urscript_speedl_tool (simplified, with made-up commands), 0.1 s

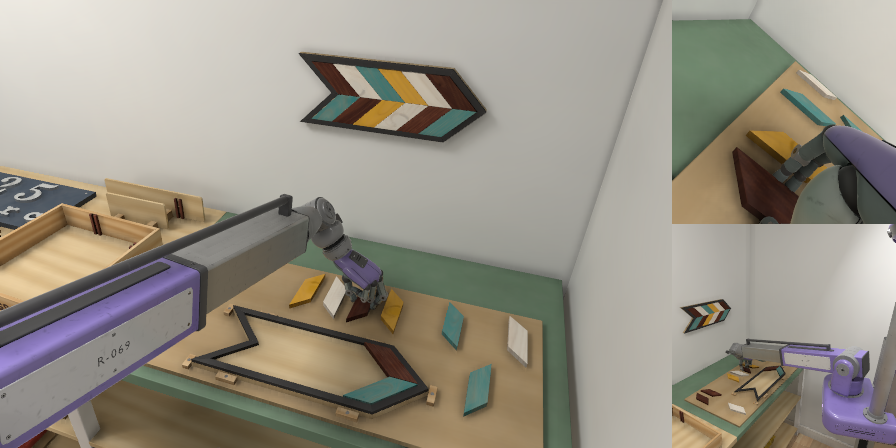R 80 747 886, 0 100 -1, 94 0 -34, 32, tips 15 24 122, 23 71 123, 6 71 123, -9 31 76, -18 32 68. Base. Camera 775, 1 53 85, 100 -2 0

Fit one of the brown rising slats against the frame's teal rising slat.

speedl(in_tool([-0.008, 0.002, -0.027, 0.00, 0.00, 0.00]), a=5)
rq_move(208)
set_thumb([0.000, 0.000, 0.000])
set_index([0.000, 0.000, 0.000])
set_middle([0.000, 0.000, 0.000])
set_ring([0.001, -0.006, -0.023])
set_little([0.006, -0.004, -0.023])
set_base([0.000, 0.000, 0.00])
